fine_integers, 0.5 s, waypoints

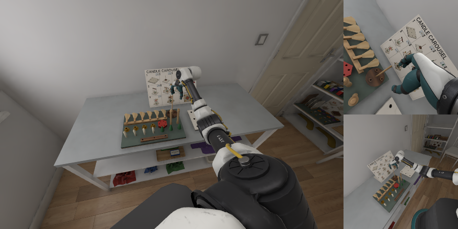R 592 -482 183, -1 0 -100, 100 9 -1, 66, tips 15 6 124, 24 85 126, 6 88 125, -10 40 66, -21 39 60. Base. Head -36 45. Camera 72 -53 683, 56 -41 -72, -59 -81 1
59186,-48247,18293,-21176,-23149,94,6592,1513,589,12433,2389,8531,12562,602,8832,12536,-1008,4034,6642,-2103,3937,5952,0,0,0,-6259,7787

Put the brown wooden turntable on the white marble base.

59089,-47234,6761,-21209,-23170,-54,3370,1505,2042,12440,2386,6880,12571,600,7188,12543,-1016,4054,6659,-2073,3932,5948,-71,-55,-1,-6147,7673
